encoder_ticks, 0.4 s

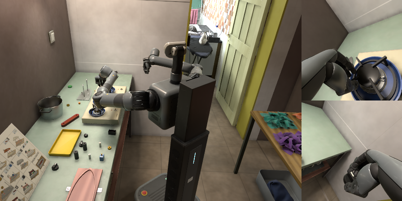R joints 57 66 -46 102 51 -79 61, 675 -277 1011, 3 0 -100, 97 -25 3, 25, tips 16 25 124, 25 65 125, 6 67 124, -14 43 56. L joints 63 37 -55 76 38 -65 57, 764 113 936, 11 -5 -99, -99 -6 -10, 17, tips 16 -30 123, 25 -63 125, 6 -64 124, -13 -40 66. Torso joints 602. Base. Camera -755 842 1762, 67 -55 -50, -62 -79 4
2691,2797,1521,3209,2629,1154,2738,25,16,25,124,25,65,125,6,67,124,-14,43,56,2769,2466,1419,2914,2478,1312,2699,17,16,-30,123,25,-63,125,6,-64,124,-13,-40,66,602,0,0,2048

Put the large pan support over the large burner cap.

2695,2735,1488,3271,2571,1101,2825,10,19,53,115,24,52,120,6,52,118,-13,43,56,2754,2573,1465,3007,2600,1333,2551,35,16,-18,124,26,-75,125,6,-75,125,-13,-40,67,603,0,0,2048
